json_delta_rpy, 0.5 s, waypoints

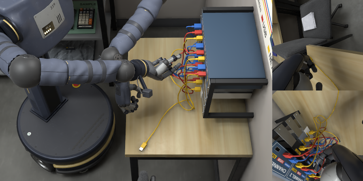R 603 116 252, 41 91 12, -2 14 -99, 27, tips 15 19 125, 15 76 125, 6 44 76, -10 40 66, -21 39 59. L 531 -20 95, 55 46 -69, -12 87 48, 15, tips 17 -26 106, 17 -68 108, 6 -44 74, -10 -41 66, -22 -39 59. Camera 1019 -656 1394, -34 43 -84, 81 58 -3

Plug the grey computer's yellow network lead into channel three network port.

{"right": {"position": {"x": 16.3, "y": -63.9, "z": -1.9}, "rotation": {"roll": 1.2, "pitch": -6.1, "yaw": 19.0}, "grip": 0.16, "thumb": {"thumb_x": 0.0, "thumb_y": 7.2, "thumb_z": -1.0}, "index": {"index_x": 0.0, "index_y": -7.5, "index_z": 0.1}, "middle": {"middle_x": -0.6, "middle_y": 0.0, "middle_z": -1.2}, "ring": {"ring_x": 0.0, "ring_y": -0.2, "ring_z": 0.4}, "little": {"little_x": 0.4, "little_y": 0.0, "little_z": 0.3}}, "left": {"position": {"x": 19.3, "y": -21.3, "z": -11.1}, "rotation": {"roll": -10.6, "pitch": 2.1, "yaw": 18.4}, "thumb": {"thumb_x": -0.2, "thumb_y": 0.1, "thumb_z": 0.2}, "index": {"index_x": 0.7, "index_y": -0.2, "index_z": 0.2}, "middle": {"middle_x": -0.1, "middle_y": 0.0, "middle_z": -0.5}, "ring": {"ring_x": 0.0, "ring_y": 0.0, "ring_z": 0.2}, "little": {"little_x": 0.2, "little_y": 0.0, "little_z": -0.3}}}
